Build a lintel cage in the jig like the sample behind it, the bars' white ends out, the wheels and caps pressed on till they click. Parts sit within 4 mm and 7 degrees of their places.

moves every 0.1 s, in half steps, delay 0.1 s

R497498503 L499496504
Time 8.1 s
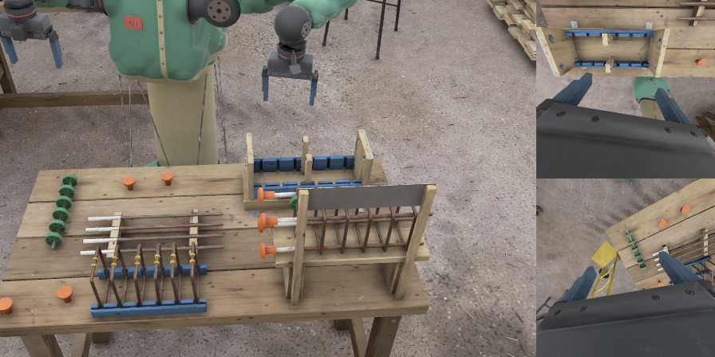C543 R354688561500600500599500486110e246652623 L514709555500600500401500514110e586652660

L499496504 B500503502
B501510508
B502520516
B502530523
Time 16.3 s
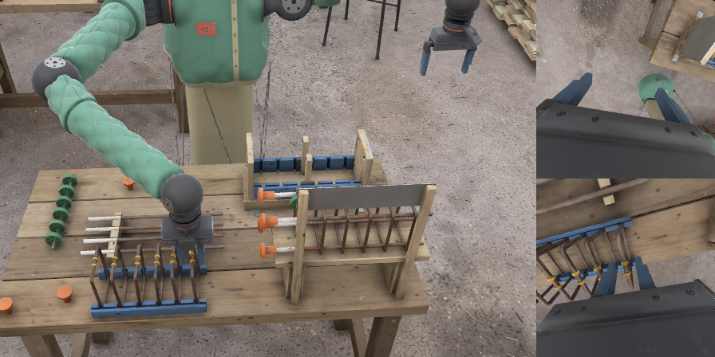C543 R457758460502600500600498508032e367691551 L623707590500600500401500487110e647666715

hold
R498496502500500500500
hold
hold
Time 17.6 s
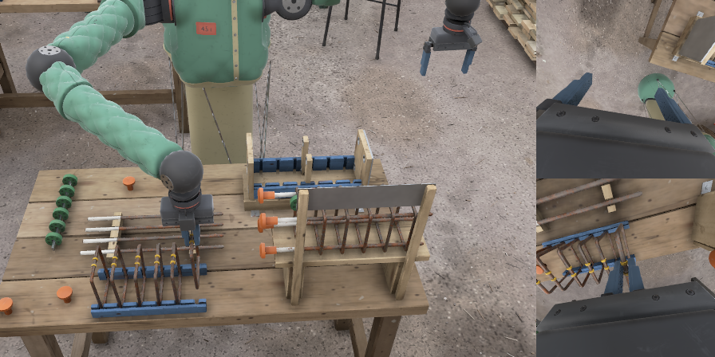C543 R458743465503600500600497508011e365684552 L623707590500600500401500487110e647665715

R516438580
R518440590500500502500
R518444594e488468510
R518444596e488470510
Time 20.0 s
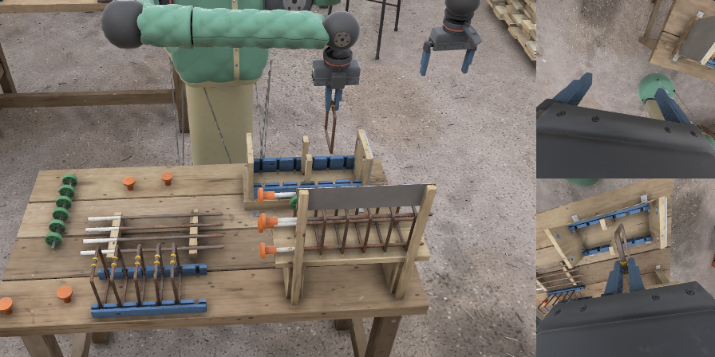C543 R544709548500600501600500508011e415654557 L623707590500600500401500487110e647664714

R569530527
R544550517
R524564514e544538499
R510568508
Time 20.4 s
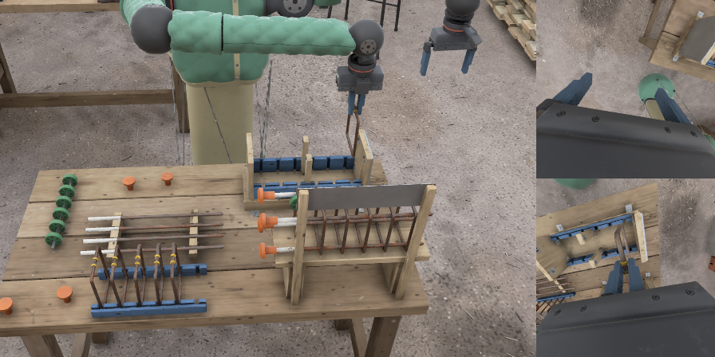C543 R558718553500600500600500508011e430659559 L623708590500600500401500487110e647664714

R504566504
R500552504
R498534504
R498518502
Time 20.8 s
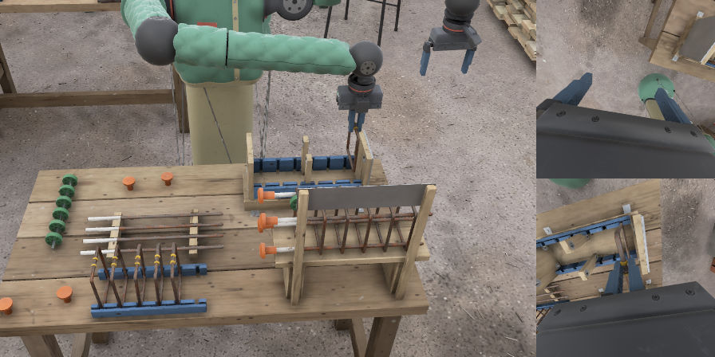C543 R560732553500600500600500508011e432665557 L623707590500600500401500487110e647664714

R498504502
hold
R496496502
hold
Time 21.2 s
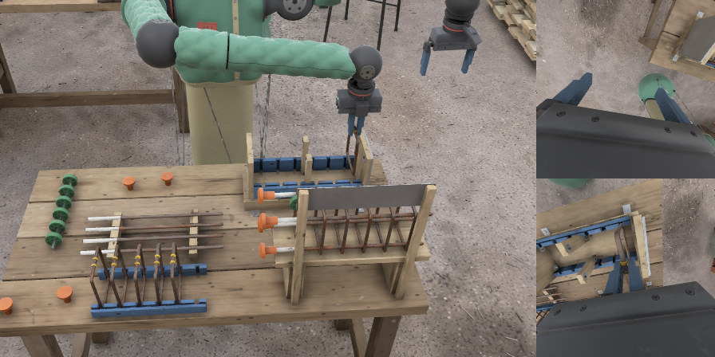C543 R560734554500600500600500508011e433667557 L623707590500600500401500487110e647664714

hold
R496502500
R496512500498500502500
R496524500
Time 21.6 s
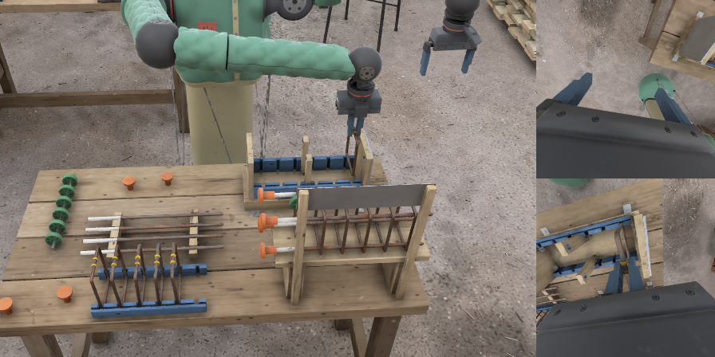C543 R559735553500600500600500508011e432667557 L623707590500600500401500487110e647664714

R496534502
R496542500
R496544500
R496532502
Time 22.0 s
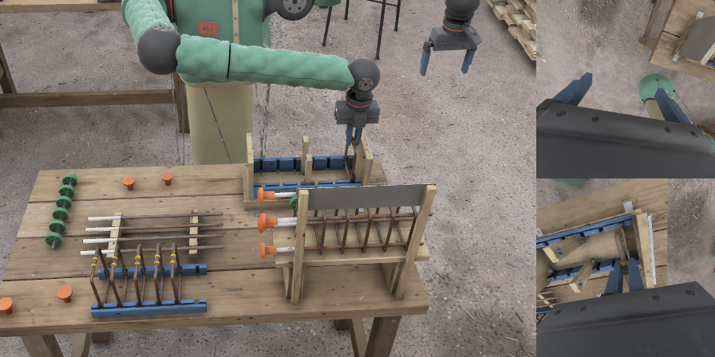C543 R559744553499600500600501508011e433671556 L623707590500600500401500487110e647664714

R498520502
R498508502
R498502502
hold
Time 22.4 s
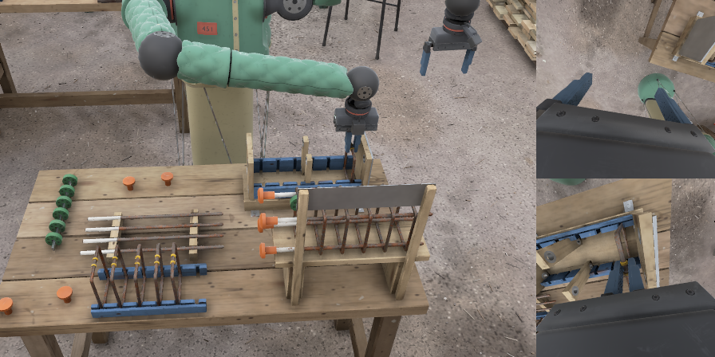C543 R559748553499600500600501508011e433674555 L623707590500600500401500487110e647664714

hold
R496498502500500500516
hold
hold
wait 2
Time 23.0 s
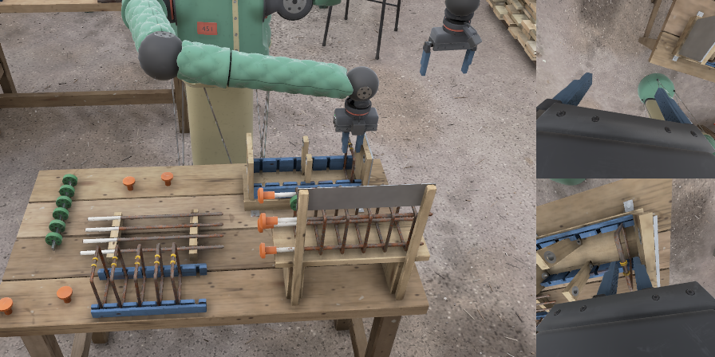C543 R559749553499600500600501508027e433675555 L623707590500600500401500487110e647664714

hold
R498488502e516496506
R498472502e512492506
R488456498e504488504
R472446491
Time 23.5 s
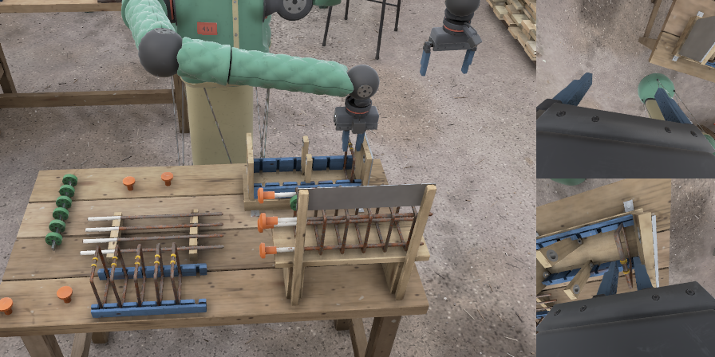C543 R559746553499600500600501508027e433672556 L623707590500600500401500487110e647664714

R452448481
R431458471
R415472462
R407484458
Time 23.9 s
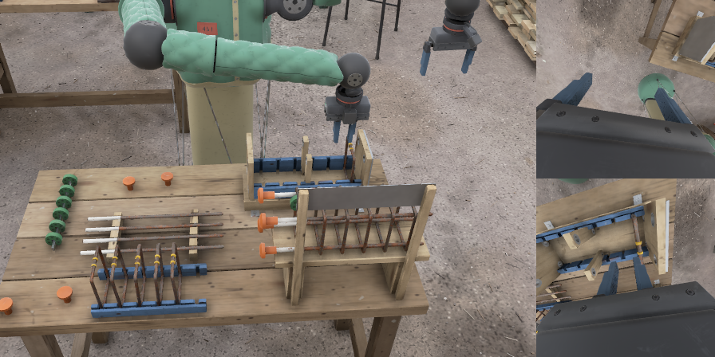C543 R550736549499600499600501508027e423667555 L623707590500600500401500487110e647664714

R403492456
R403496456e424506492
R401496454e424504495
R399496454e422508498
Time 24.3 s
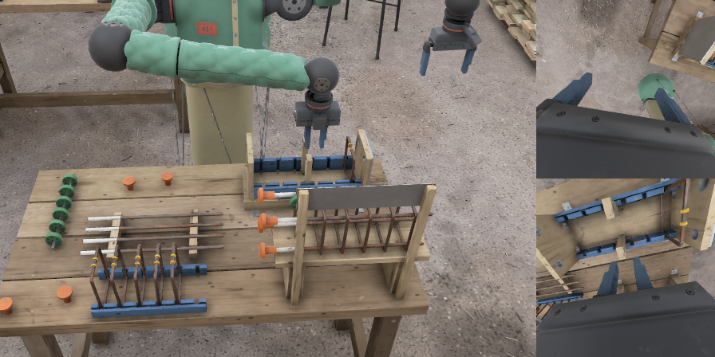C543 R529735539500600500600500508027e403667552 L623707590500600500401500487110e647665714

R399496454e424510499
R399496452
R403498450
R405502446
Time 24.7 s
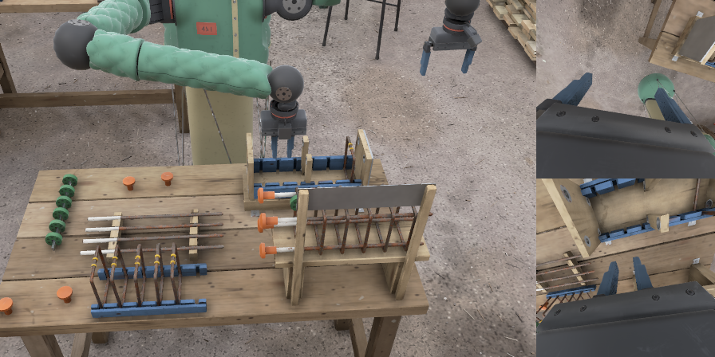C543 R507734528500600499600500508027e383667553 L623707590500600500401500487110e647665714

R407502440500500500505
R411502438e448514507
R415502434
R419502430
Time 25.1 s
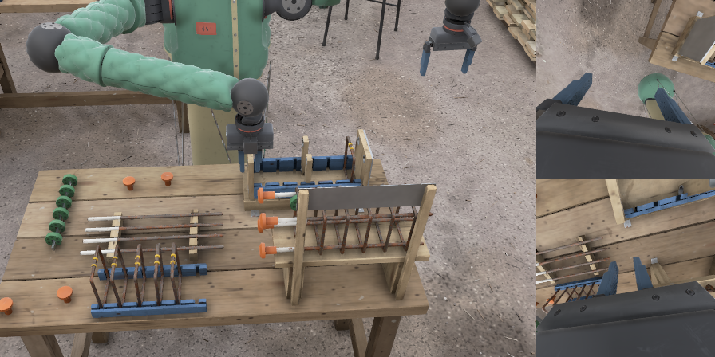C543 R487735515500600500600500508032e367670555 L623707590500600500401500487110e647665714

R420506424
R426510419
R428510417e492520498
R430508419e496516498
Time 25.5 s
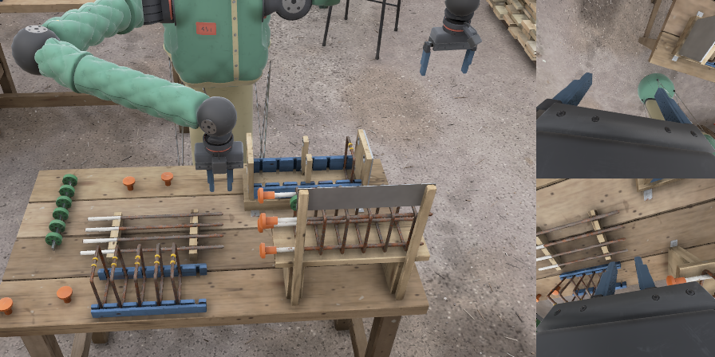C543 R470737497500600500600500508032e358674556 L623707590500600500401500487110e647665714

R432508419e504520494
R430510415e508526492
R438514419e516528490
R449520427e524528488
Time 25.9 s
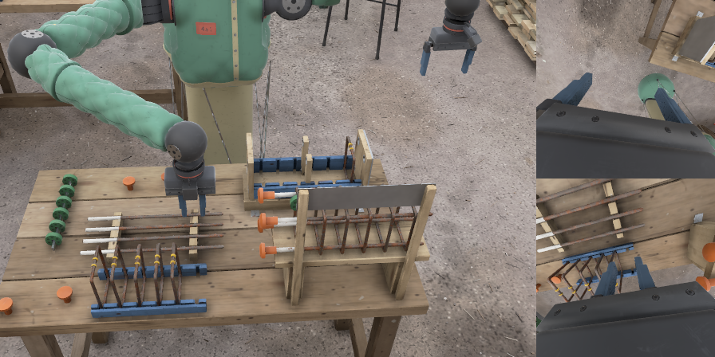C543 R455740479500600500600500508032e355677557 L623707590500600500401500487110e647665714

R461524433e534526485
R475528442
R487526458
R493518474
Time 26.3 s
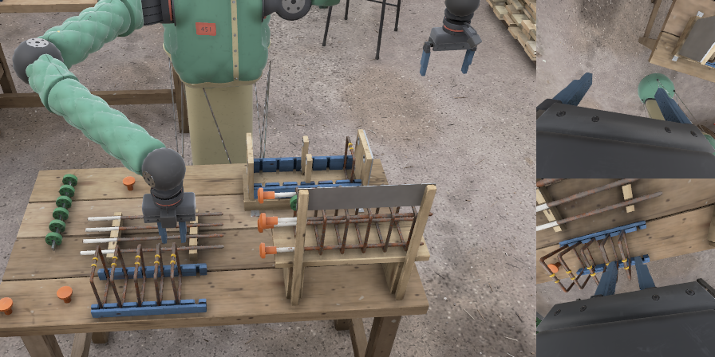C543 R447746463500600500600500508032e358681555 L623707590500600500401500487110e647666714

R496508486
R498504494
hold
hold
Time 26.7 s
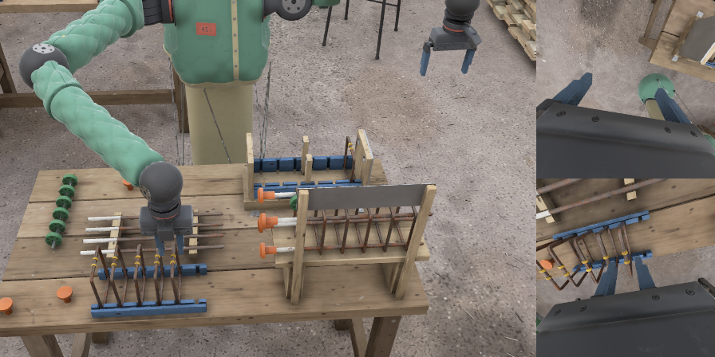C543 R446749459500600500600500508032e361684554 L623707590500600500401500487110e647666715

R498498502
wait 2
R498508502500500498500
R498520504
R498530504500500498500
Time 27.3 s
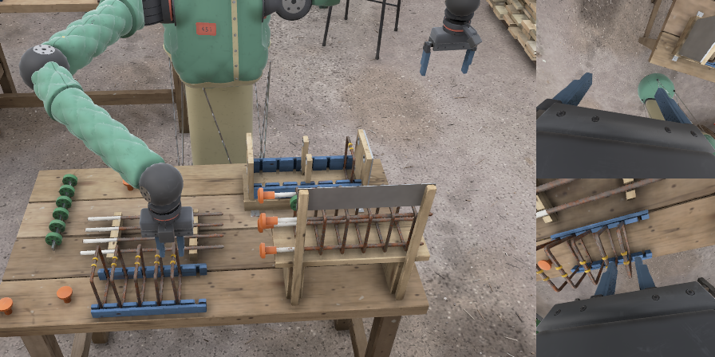C543 R446751459500600500600500508032e361684554 L623707590500600500401500487110e647665715

R498534502500500496500
R498526502
R498518502500500498500
R498508502
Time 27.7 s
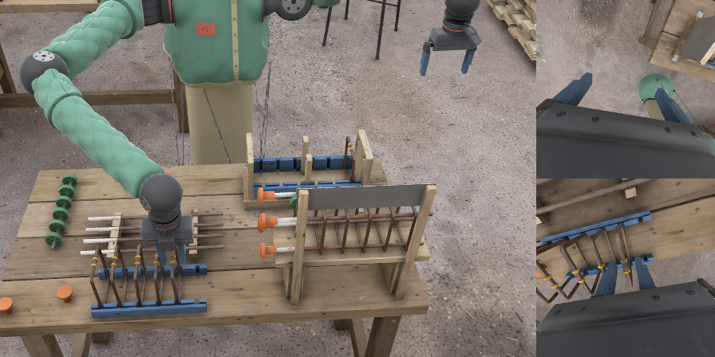C543 R446758459502600500600498508032e360688553 L623707590500600500401500487110e647665715

R498502502
hold
R498498502500500500468
hold
hold
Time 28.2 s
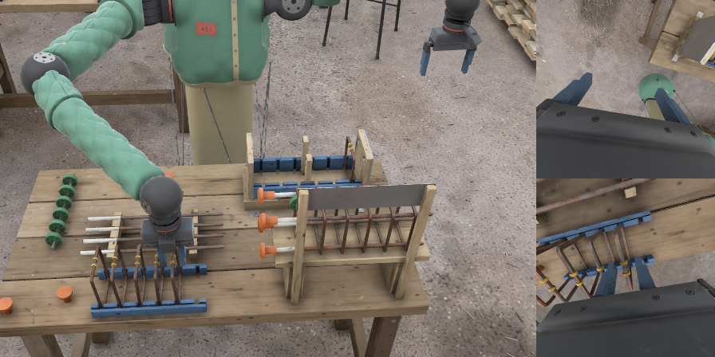C543 R447759459502600500600498508022e360689553 L623707590500600500401500487110e647666715

hold
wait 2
R496486502
R496472502
R498452506
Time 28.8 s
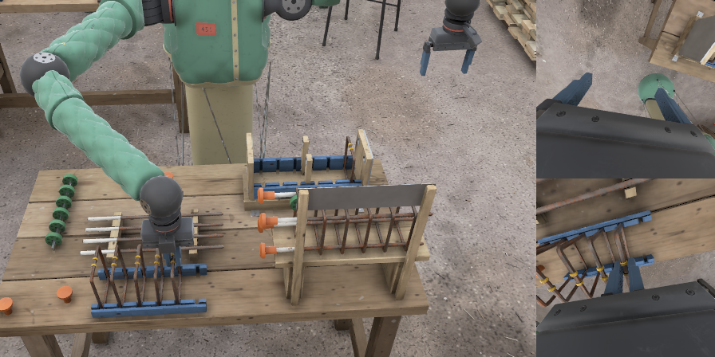C543 R446758459502600500600498508011e360689553 L623707590500600500401500487110e647666715

R502434512
R509424526
R515424546e502464504
R521432564e494464508
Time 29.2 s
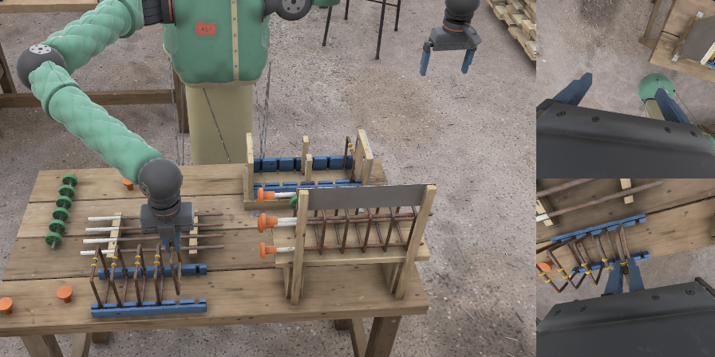C543 R447746462502600500600498508011e358683554 L623707590500600500401500487110e647666715

R526438578e490472508
R530442587e492472508
R532444591
R536446593502500502500
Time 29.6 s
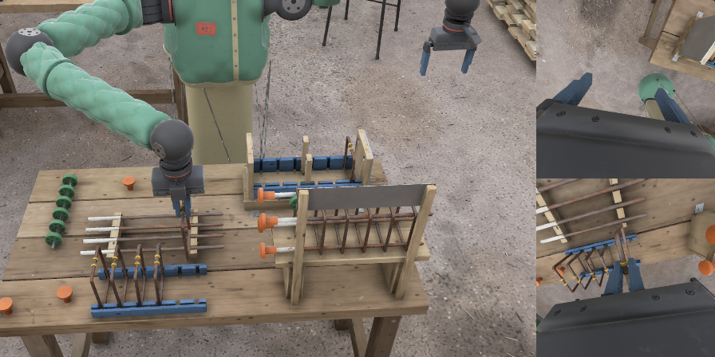C543 R453733477502600500600498508011e353674558 L623707590500600500401500487110e647666715

R536446593
R536446593
R536448595500500500500e506470506
R542450591e518470502
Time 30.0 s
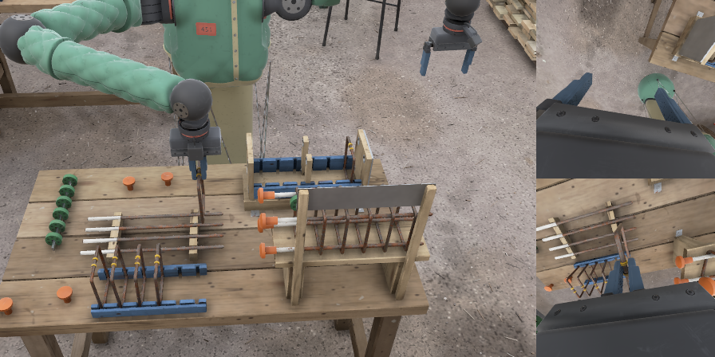C543 R462721498501600500600499508011e350667561 L623707590500600500401500487110e647665714

R550454587e530472497
R560462581e544474493
R572468577e558480487
R581476566e572482483
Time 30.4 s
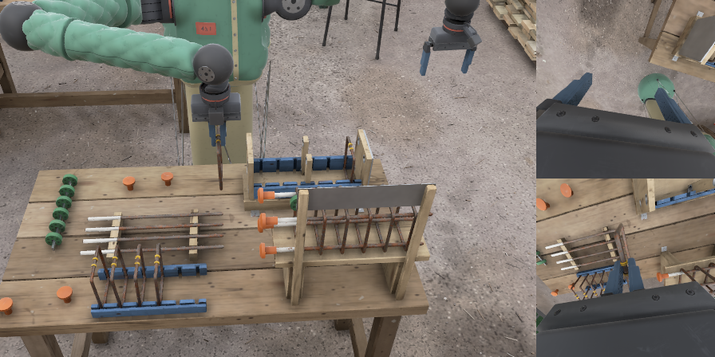C543 R473712517501600500600499508011e354659562 L623707590500600500401500487110e647665714

R589484560e584486480
R591490552500500500500e590488482
R597492548e598492482
R597492544e600496484
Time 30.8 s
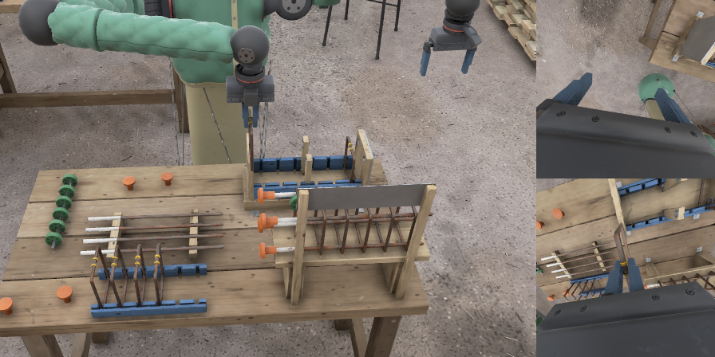C543 R493709530500600500600500508011e369654559 L623708590500600500401500487110e647665714

R597496544e602500486
R597496544e606500490
R597496544e608500494
R601496546e612498500
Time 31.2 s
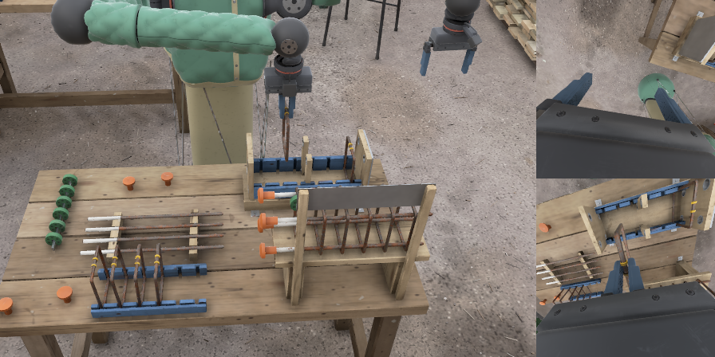C543 R515709539500600500600500508011e389652557 L623707590500600500401500487110e647665714

R597496544
R591506542
R577522534
R557542525
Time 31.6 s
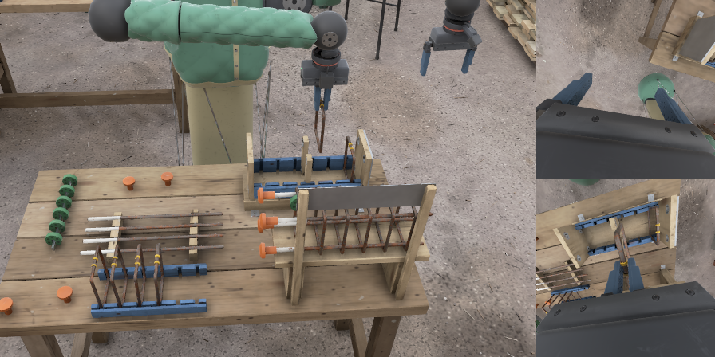C543 R537710548500600500600500508011e410651558 L623707590500600500401500487110e647665714

R534560517e552536495
R516572512e538540491
R506570506e526542489
R502560504
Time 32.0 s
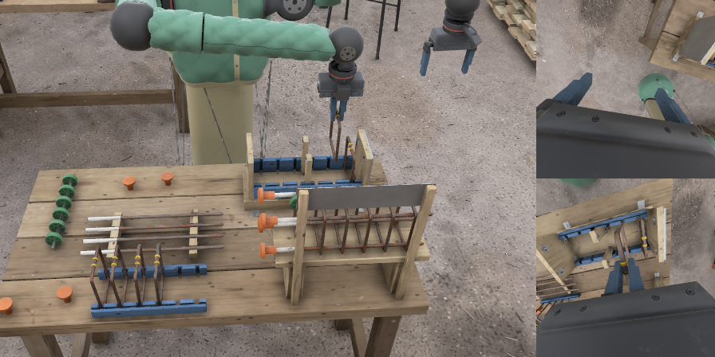C543 R546723552500600500600500508011e419657557 L623707590500600500401500487110e647664714

R498540502
R496520502
R498508502
R498500502
